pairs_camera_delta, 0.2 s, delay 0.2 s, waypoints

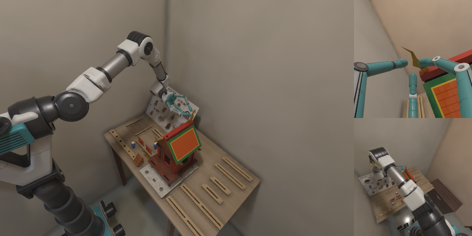R 62 -27 969, 66 53 -54, -47 85 25, 23, tips 0 -18 199, 15 9 200, -15 9 199. Base. Camera 1037, 7 -72 -69

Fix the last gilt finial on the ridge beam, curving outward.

position x=-2 y=-2 z=+1 rotation rx=+0.5 ry=-0.1 rz=+0.3 grip=+1 thumb thumb_x=+0 thumb_y=-3 thumb_z=+0 index index_x=+2 index_y=+2 index_z=+0 middle middle_x=-2 middle_y=+2 middle_z=+0 | base forward=+0 left=+0 turn_left=+0.1
